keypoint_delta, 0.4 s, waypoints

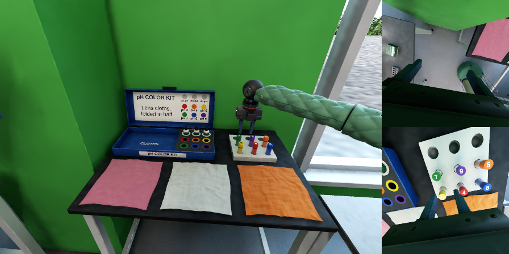R 270 452 750, 0 100 1, 100 0 -7, 40. L -634 233 478, 0 100 0, 100 0 -7, 110. Base. Camera 1393, 0 50 87, 100 0 0

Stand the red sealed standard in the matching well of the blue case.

R550536469500501498500501498 L500500500500500499500500499 B500500500
